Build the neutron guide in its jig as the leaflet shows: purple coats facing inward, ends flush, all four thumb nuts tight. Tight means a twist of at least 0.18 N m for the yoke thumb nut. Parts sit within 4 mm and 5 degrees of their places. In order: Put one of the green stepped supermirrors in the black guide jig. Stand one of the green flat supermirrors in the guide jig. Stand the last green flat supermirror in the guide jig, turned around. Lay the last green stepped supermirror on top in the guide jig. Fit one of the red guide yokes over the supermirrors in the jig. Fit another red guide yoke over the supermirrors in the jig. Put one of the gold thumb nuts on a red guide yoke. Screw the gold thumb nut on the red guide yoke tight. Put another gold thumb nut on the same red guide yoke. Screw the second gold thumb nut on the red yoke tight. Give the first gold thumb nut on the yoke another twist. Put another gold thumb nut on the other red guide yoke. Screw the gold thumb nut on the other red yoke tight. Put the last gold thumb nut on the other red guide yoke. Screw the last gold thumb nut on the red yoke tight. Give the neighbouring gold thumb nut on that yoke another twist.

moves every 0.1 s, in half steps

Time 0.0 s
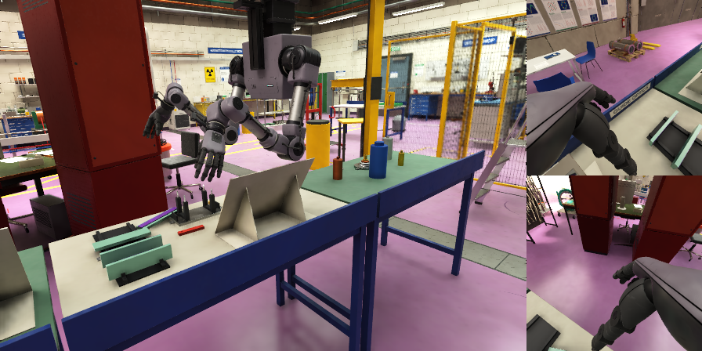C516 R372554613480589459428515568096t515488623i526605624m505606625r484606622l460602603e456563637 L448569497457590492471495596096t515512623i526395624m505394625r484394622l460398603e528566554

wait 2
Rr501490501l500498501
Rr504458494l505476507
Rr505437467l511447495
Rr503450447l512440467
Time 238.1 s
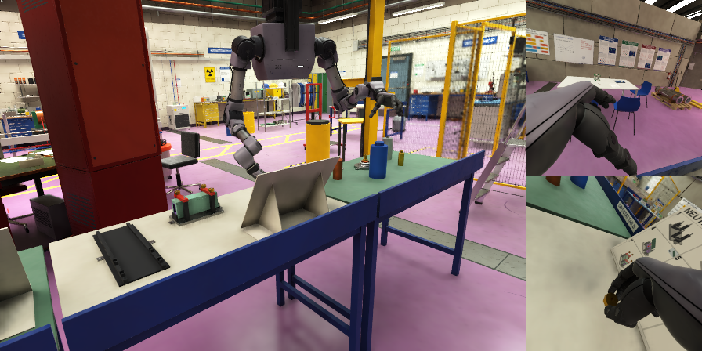C516 R504627595500600500600500491017t514531624i522565625m505561624r488542556l472540551e463545664 L634539598456566439436524573096t515512623i526395624m505394625r484394622l460398603e620535722

R500406500t504528489i499484495m500487495r500501500l500501499
R500428500t505531487i499482494m500486494
R500452500t505533485i498481493m500485493
R500476500
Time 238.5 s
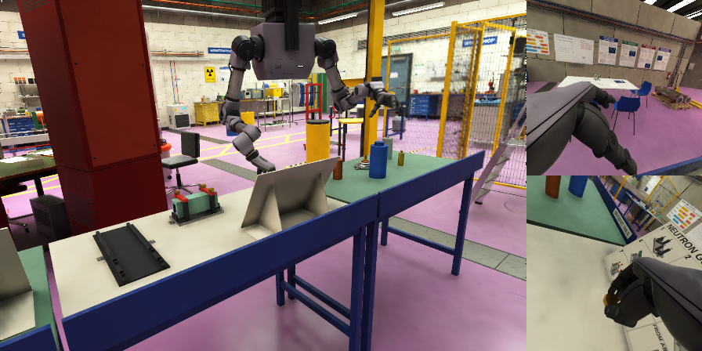C516 R504614595500600500600500491016t514532624i522565625m505561625r488543556l472540550e458543668 L634539598456566439436524573096t515512623i526395624m505394625r484394622l460398603e620535722

R500490500500500500500
hold
hold
B500499500
B500492500
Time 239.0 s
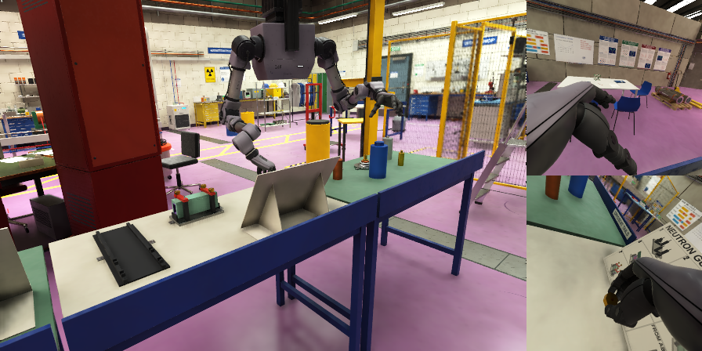C516 R504613595500600500600500491016t514532624i522565625m505561625r488543556l472540550e458543668 L634539598456566439436524573096t515512623i526395624m505394625r484394622l460398603e620535722

R500500500 B500479500
B501463501
B501450501
B501442501
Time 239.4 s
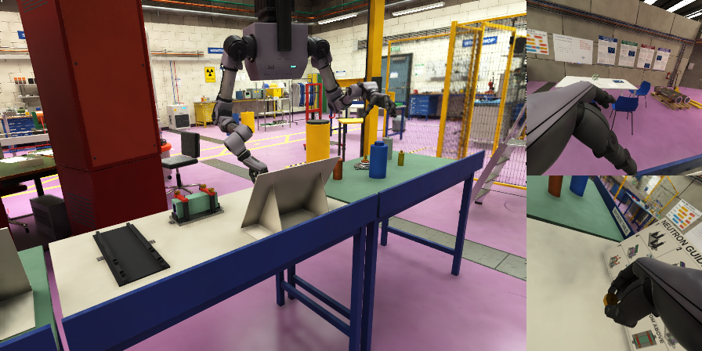C516 R492613590500600500600500491016t514532624i522565625m505561625r488543556l472540550e446543663 L623539593456566439436524573096t515512623i526395624m505394625r484394622l460398603e608535717

B501438501
B501439502
B501445502
B501454501
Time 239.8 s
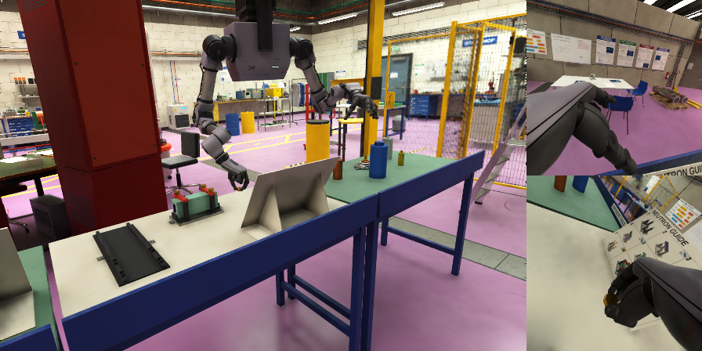C516 R469613580499600500600500491016t514532624i522565625m505561625r488543556l472540550e423543653 L600539584457566439435524572096t515512623i526395624m505394625r484394622l460398603e585535708

B501468500
B500484500
hold
Rt506532486
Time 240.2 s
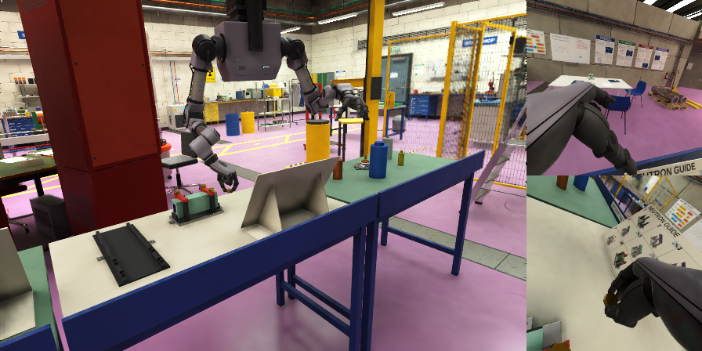C516 R461613576500600500600500491016t514532624i522565625m505561625r488543556l472540550e415543649 L592539580457566439435524572096t515512623i526395624m505394625r484394622l460398603e577535705

hold
hold
hold
R490498498500494500500
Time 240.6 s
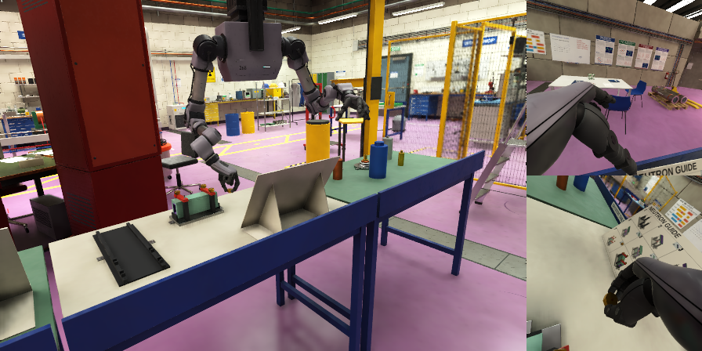C516 R462613576500600500600500491016t515532624i522565625m505561625r488543556l472540550e415543649 L592539581457566439435524572096t515512623i526395624m505394625r484394622l460398603e577535705

R476494495500486500500
R456492489500476500500
R444490486500466500500
R425486482500456500500
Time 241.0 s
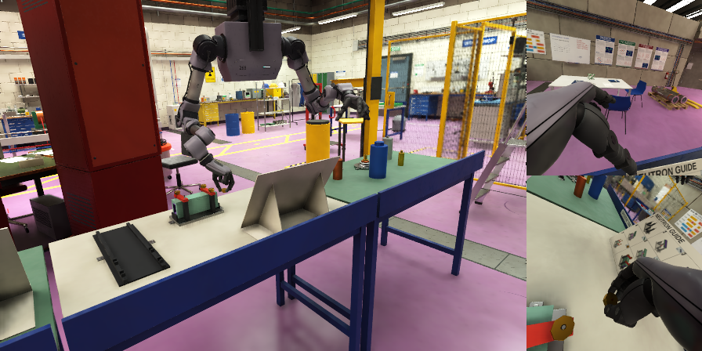C516 R454612575500600500600500507016t515532624i522565625m505561625r488543556l472540550e406541643 L592539581457566439435524572096t515512623i526395624m505394625r484394622l460398603e577535705

R409482479500446500500
R399480477502440500500
R397480477502438500500
R401480477502440500500
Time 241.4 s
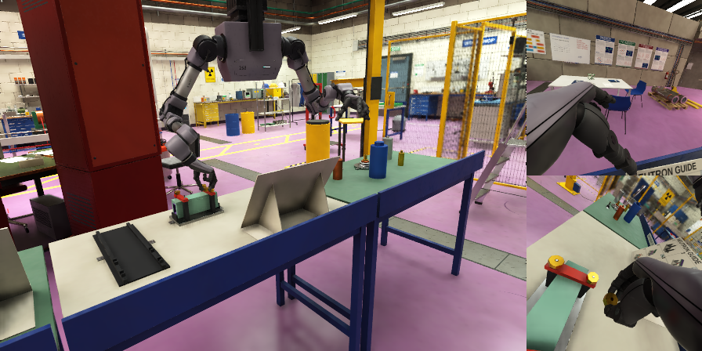C516 R434608570500600499589500546016t515532624i522565625m505561625r488543556l472540550e391533628 L592539580457566439435524572096t515512623i526395624m505394625r484394622l460398603e577535705

R407480479502444500500
R421484481502452500500
R436488484500462502500
R456492491500472502500
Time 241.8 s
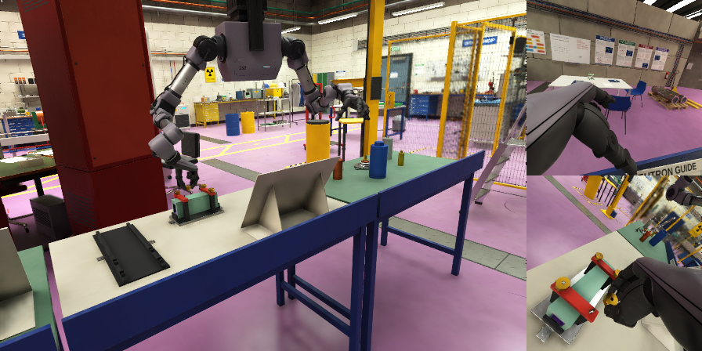C516 R418604567500600500568500574016t515532624i522565625m505561625r488543556l472540550e386528619 L592539580457566439435524572096t515512623i526395624m505394625r484394622l460398603e577535705

R470494495500482502500
R486498498
R494500498
hold
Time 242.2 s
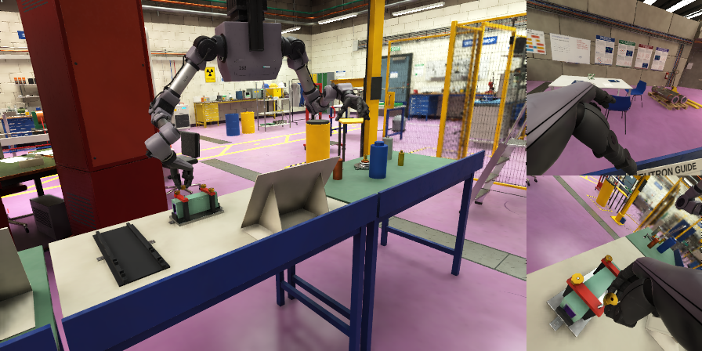C516 R414604566500600500561501579016t515532624i522565625m505561625r488543556l472540550e386527617 L592539581457566439435524572096t515512623i526395624m505394625r484394622l460398603e577535705

hold
R500500500500498500500
hold
R502506502
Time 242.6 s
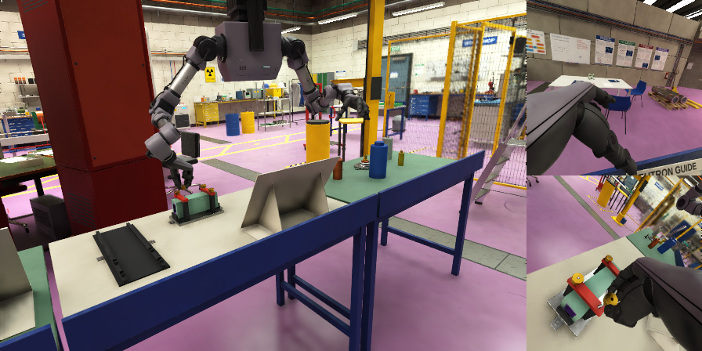C516 R414604566500600500561501579016t515532624i522565625m505561625r488543556l472540550e386528617 L592539581457566439435524572096t515512623i526395624m505394625r484394622l460398603e577535705

R504520502
R504530502
R504530502
R500522502
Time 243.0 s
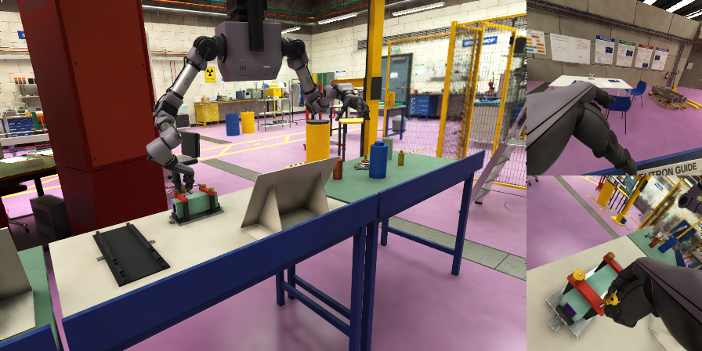C516 R414609566500600500561500579016t515532624i522565625m505561625r488543556l472540550e390531617 L592539581457566439435524572096t515512623i526395624m505394625r484394622l460398603e577535705

R500518500
R500510500
hold
hold
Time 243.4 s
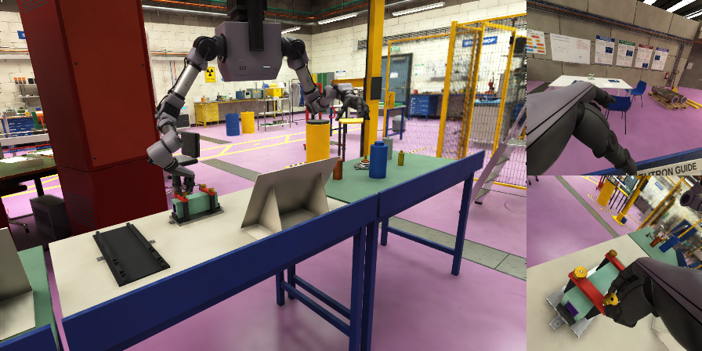C516 R414611566500600500561500579016t515532624i522565625m505561625r488543556l472540550e392532617 L592539581457566439435524572096t515512623i526395624m505394625r484394622l460398603e577535705

R500500500
hold
hold
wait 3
R502506502
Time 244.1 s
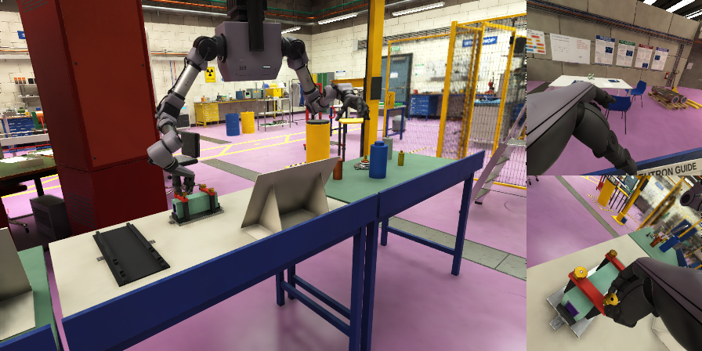C516 R414611566499600500561501579016t515532624i522565625m505561625r488543556l472540550e392532617 L592539581457566439435524572096t515512623i526395624m505394625r484394622l460398603e577535705

R502510502
R502514500
R500514502
hold
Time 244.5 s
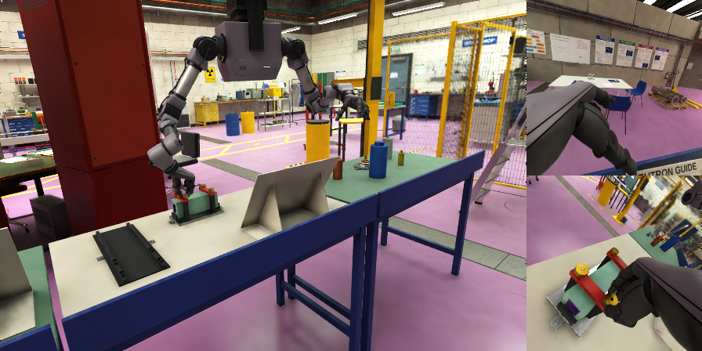C516 R414614566500600499561501579016t515531624i522565625m505560624r488543556l472540550e394533617 L592539580457566439435524572096t515512623i526395624m505394625r484394622l460398603e577535705

hold
hold
R500502502500524500500
R500502502500550500500
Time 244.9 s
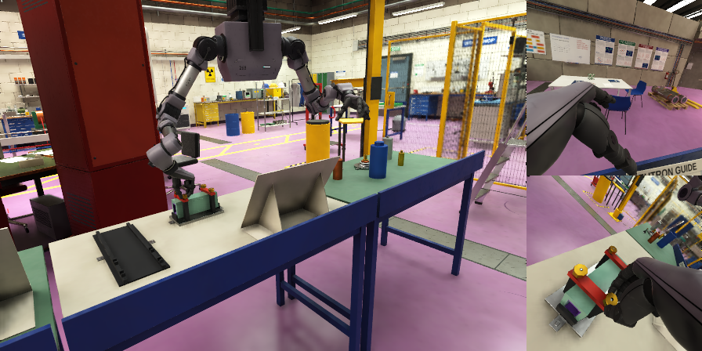C516 R414614566499600500569501573016t515531624i522564625m505560624r488543556l472540550e393533617 L592539580457566439435524572096t515512623i526395624m505394625r484394622l460398603e577535705

R498502504500580500500
R500502504500598500500
R498502504500608498500
R498502504498608498500
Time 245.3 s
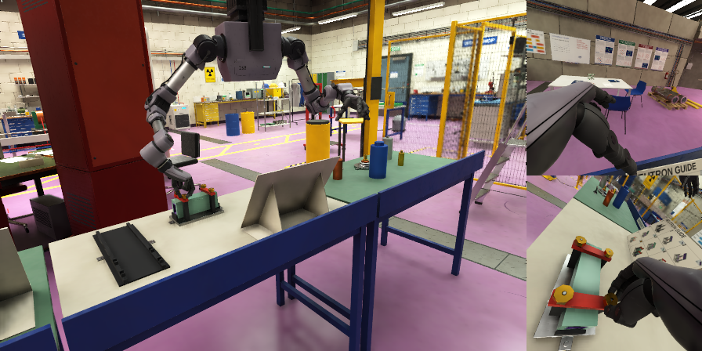C516 R414614566499600500599501514016t515531624i522564625m505560624r488543556l472540550e379523624 L592539580456566439435524572096t515512623i526395624m505394625r484394622l460398603e577535705

R500502506498608498500
R500502506498610500500
R500502506498602500500
R500502506498590500500
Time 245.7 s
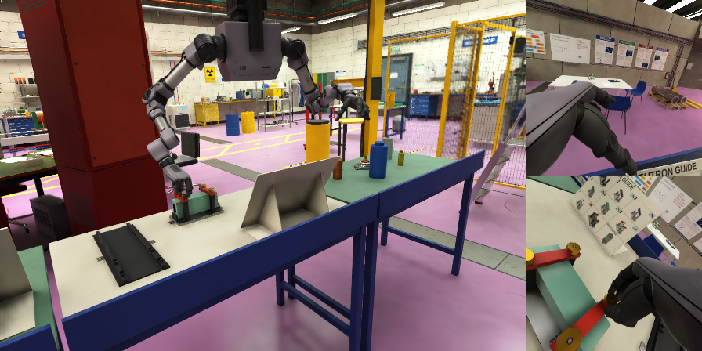C516 R414614566499600500583501445016t515531624i522564625m505560624r488543556l472540550e373516637 L592539580457566439435524572096t515512623i526395624m505394625r484394622l460398603e577535705

R502502506498586498500
R502502506498586500500
R502500506498584500500
R504502506498586500500
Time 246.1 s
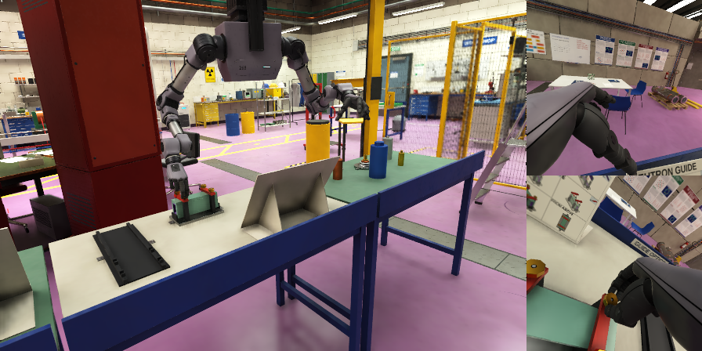C516 R414614567500600501538501407016t514532624i522565625m505561625r488543556l472540550e382522654 L592539580457566439435524572096t515512623i526395624m505394625r484394622l460398603e577535705

R504502506498588500500
R504502504498590502500
R506502504500600502500
R506500504500606500500
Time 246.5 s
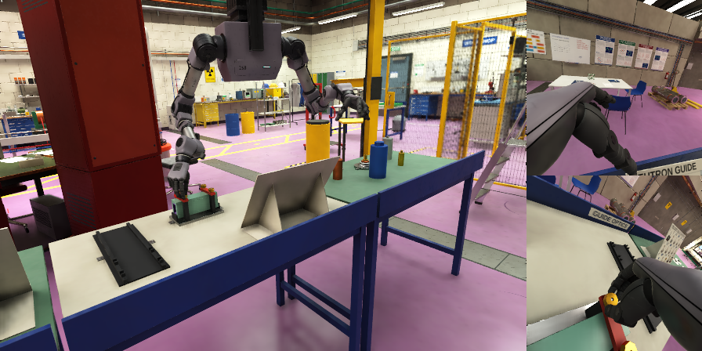C516 R414614567500600501472501404016t514532624i522565625m505561625r488543556l472540550e398531662 L592539580457566439435524572096t515512623i526395624m505394625r484394622l460398603e577535705

R506502502498610500500
R506502502498608502500
R506500502500610502500
R504500500500610500500
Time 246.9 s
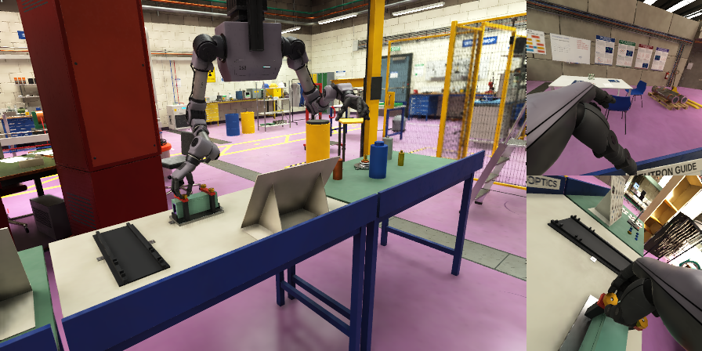C516 R414614567500600499414500449016t515532624i522565625m505561625r488543556l472540550e416540658 L592539580457566439435524572096t515512623i526395624m505394625r484394622l460398603e577535705

R504500500500612500500t505531486i498480492m500486493
R504500500500612500500
R504500498502608500500
R504500498502604500500
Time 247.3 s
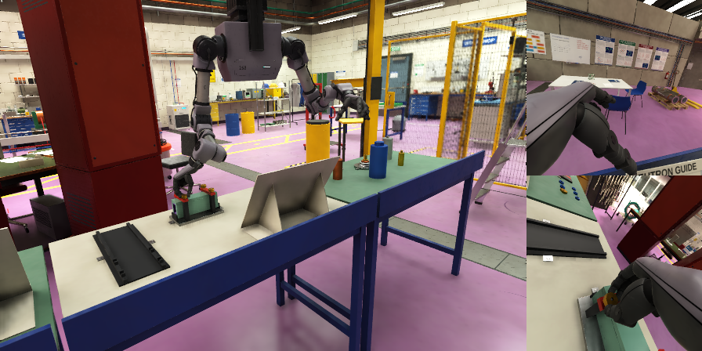C516 R415614567500600499403500524016t515532624i522565625m505561624r488543556l472540550e425546642 L592539580457566439435524572096t515512623i526395624m505394625r484394622l460398603e577535705

R504500498502590500500
R502500500502570500500t503520493i499488496m500491496
R502500500502544500500t500503499i500498499m500498499
R502500500502520500500t500499500i500501500m500501500
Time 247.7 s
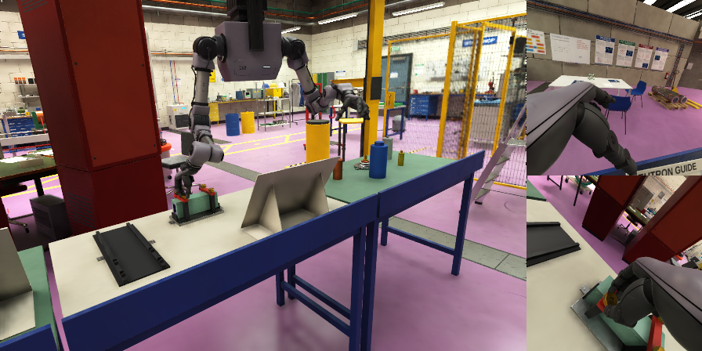C516 R415614567499600499421500561018t514531624i522566625m505562625r488543556l472540550e425547630 L592539580457566439435524572096t515512623i526395624m505394625r484394622l460398603e577535705

R502500500502502500500
R502500500500482500500i500501500m500501500
R500500502500460500500t500499500
R500500502500436500500t500496500i500503500m500504500
